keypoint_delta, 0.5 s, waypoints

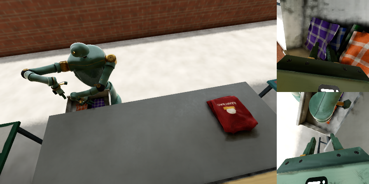R -761 1007 771, -1 100 0, 74 1 -67, 49. L -569 1240 836, 62 78 8, -77 62 -16, 27. Base. Camera 1955, -3 78 62, 100 4 0

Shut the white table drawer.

R500500500 L507449500431526491453545495
